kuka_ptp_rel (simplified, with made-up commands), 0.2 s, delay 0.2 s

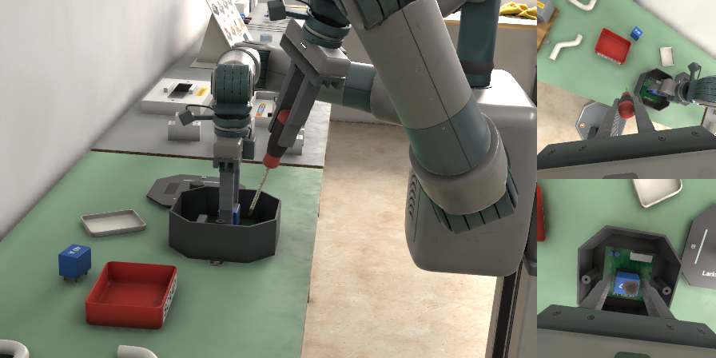R joints 90 31 -82 126 -85 96 96, 457 -99 889, 0 0 -100, -1 -100 0, 65. L joints 153 37 -102 138 -54 67 126, 352 99 1124, 31 -15 -94, 49 -82 29, 28. Torso joints 588. Base. Camera 276 1380 1512, 7 -94 -34, -99 -9 5

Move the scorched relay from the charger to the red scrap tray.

R: PTP_REL {A1 1.00, A2 -0.08, A3 0.76, A4 -0.20, A5 1.44, A6 0.55, A7 0.04}
R: GRIP(37.2)
L: GRIP(0.2)
